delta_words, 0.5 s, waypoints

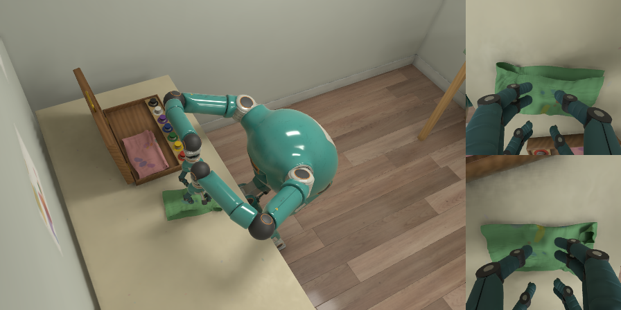R -54 1483 1030, 3 99 -10, 96 0 29, 34, tips 0 -26 146, 12 25 147, -12 25 147. L -29 1480 943, -2 99 10, -96 1 -27, 34, tips 0 26 145, 12 -25 146, -12 -25 146. Base. Camera 1554, 6 78 62, 100 -8 0

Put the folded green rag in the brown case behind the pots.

R right 10 down 51 away 2 tipnear 2 ccw 2 tipright 3t500499500i500499501m500500500 L right 9 down 53 away 12 tipaway 3 ccw 1 tipright 2 close 1t500500500i500501500m500501500 B500500500
